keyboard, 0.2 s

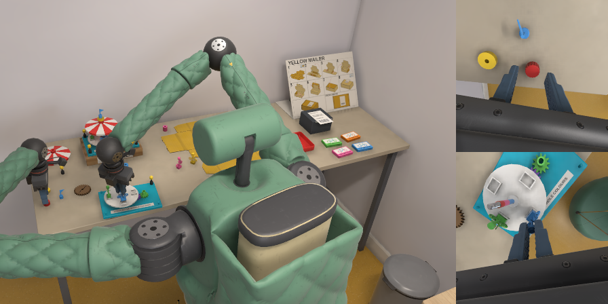R -321 1047 1208, 5 98 20, 94 2 -33, 10. L -611 1116 1231, 1 100 0, 31 0 -95, 42. Camera 1155, 4 58 82, 100 -6 0

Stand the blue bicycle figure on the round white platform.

R> a1 f5 w1 q1 x10
